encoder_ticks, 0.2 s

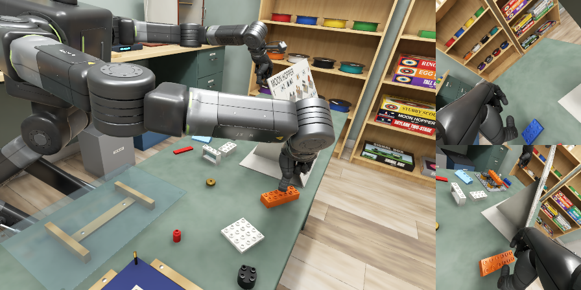R joints 92 35 -85 40 122 -73 -74, 662 -269 815, 0 0 -100, 29 96 0, 25, tips 17 19 106, 16 74 108, 6 44 74, -10 40 66, -22 39 59. L joints 96 32 -79 70 47 -99 89, 672 299 893, 0 0 -100, -55 -84 0, 14, tips 17 -27 106, 17 -67 108, 6 -43 74, -10 -40 66, -22 -39 59. Torso joints 189. Base. Camera 492 -760 1173, 1 87 -49, 100 3 8
3098,2441,1078,2508,3434,1213,1204,25,17,19,106,16,74,108,6,44,74,-10,40,66,-22,39,59,3144,2409,1145,2843,2579,920,3056,14,17,-27,106,17,-67,108,6,-43,74,-10,-40,66,-22,-39,59,189,0,0,2048

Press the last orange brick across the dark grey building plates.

3084,2430,1083,2484,3432,1217,1191,25,16,19,106,17,73,108,6,44,73,-10,40,65,-21,39,59,3144,2409,1145,2843,2579,920,3056,14,17,-27,106,17,-67,108,6,-43,74,-10,-40,66,-22,-39,59,189,0,0,2048
